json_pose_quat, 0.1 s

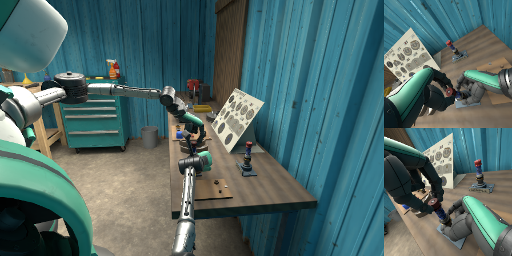R 639 153 58, 22 82 -53, 97 -25 0, 14, tips 16 27 124, 16 67 125, 6 45 63, -10 43 56, -22 42 50. L 640 158 132, -1 1 -100, -95 33 1, 16, tips 16 -31 124, 24 -62 125, 6 -62 125, -10 -40 58, -21 -40 53. Camera 124 -395 475, 63 69 -35, 74 -67 2
{"right": {"position": [0.639, 0.153, 0.058], "rotation": [0.297, -0.691, -0.534, -0.385], "gripper": 0.014, "thumb": [0.016, 0.027, 0.124], "index": [0.016, 0.067, 0.125], "middle": [0.006, 0.045, 0.063], "ring": [-0.010, 0.043, 0.056], "little": [-0.022, 0.042, 0.050]}, "left": {"position": [0.640, 0.158, 0.132], "rotation": [0.001, 0.580, -0.814, -0.006], "gripper": 0.016, "thumb": [0.016, -0.031, 0.124], "index": [0.024, -0.062, 0.125], "middle": [0.006, -0.062, 0.125], "ring": [-0.010, -0.040, 0.058], "little": [-0.021, -0.040, 0.053]}}

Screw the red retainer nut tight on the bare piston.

{"right": {"rotation": [0.298, -0.692, -0.534, -0.385], "gripper": 0.000, "thumb": [0.018, 0.047, 0.117], "index": [0.019, 0.046, 0.119], "ring": [-0.010, 0.042, 0.056], "little": [-0.021, 0.041, 0.051]}, "left": {"position": [0.641, 0.158, 0.131], "rotation": [0.003, 0.414, -0.910, -0.002], "gripper": 0.001, "thumb": [0.016, -0.042, 0.120], "index": [0.023, -0.055, 0.123], "middle": [0.006, -0.055, 0.123], "ring": [-0.010, -0.041, 0.057], "little": [-0.021, -0.040, 0.052]}}
